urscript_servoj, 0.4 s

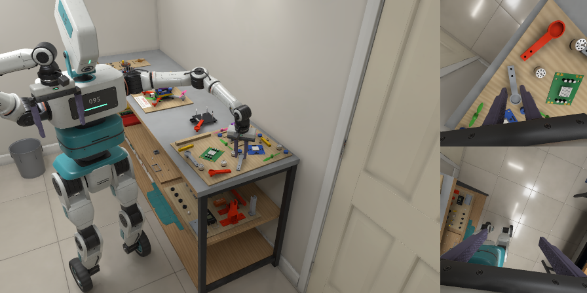R joints 155 42 -113 106 -39 102 -121, 318 -194 403, 0 0 -100, 0 -100 0, 128. L joints 99 55 -117 62 -84 83 -49, 505 525 70, -11 15 -98, -82 -58 0, 32. Torso joints 395. Base. Camera 1452 -514 1020, -61 58 -54, 67 74 3
servoj([2.7112, 0.7412, -1.9680, 1.8494, -0.6891, 1.7756, -2.1106]) # right
rq_move(0) # right
servoj([1.7358, 0.9655, -2.0388, 1.0845, -1.4743, 1.4475, -0.8595]) # left
rq_move(192) # left
set_torso([0.395])
set_base([0.000, 0.000, 0.0000])

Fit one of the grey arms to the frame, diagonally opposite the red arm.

servoj([1.7190, 0.9692, -2.0394, 1.0871, -1.4780, 1.4277, -0.8589]) # left
set_base([0.000, 0.000, 0.0001])
